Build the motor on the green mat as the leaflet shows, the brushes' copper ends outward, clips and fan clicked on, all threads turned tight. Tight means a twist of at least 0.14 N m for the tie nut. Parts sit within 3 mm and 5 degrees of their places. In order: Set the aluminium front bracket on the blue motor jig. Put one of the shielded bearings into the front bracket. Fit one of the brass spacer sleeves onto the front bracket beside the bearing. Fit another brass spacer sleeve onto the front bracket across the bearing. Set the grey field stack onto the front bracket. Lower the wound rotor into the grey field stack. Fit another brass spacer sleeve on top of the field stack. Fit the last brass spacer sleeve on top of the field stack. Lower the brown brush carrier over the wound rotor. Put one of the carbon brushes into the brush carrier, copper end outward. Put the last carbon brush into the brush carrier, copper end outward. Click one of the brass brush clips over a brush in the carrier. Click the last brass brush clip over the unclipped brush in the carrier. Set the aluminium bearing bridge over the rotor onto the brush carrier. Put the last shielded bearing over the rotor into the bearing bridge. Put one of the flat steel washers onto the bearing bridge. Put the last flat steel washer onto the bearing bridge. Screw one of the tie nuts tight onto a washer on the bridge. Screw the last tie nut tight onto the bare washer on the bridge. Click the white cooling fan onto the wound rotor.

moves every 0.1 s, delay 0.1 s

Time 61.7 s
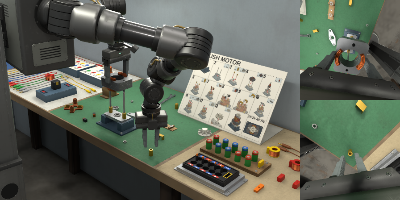C523 R501685581500600501599500513030e530581539 L467644642500600500431500428084e446547691

Le499497501
L499494499e500496498
Le500496498
hold
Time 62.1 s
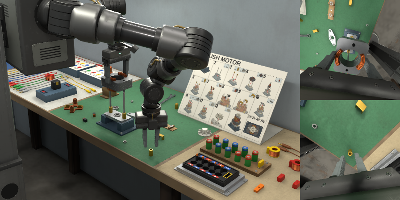C523 R501685581500600501599500513030e530581539 L467644642500600500431500428084e446548691

L499495500
L499501500e500502500
L499508500e501507500
L499518499e503515497
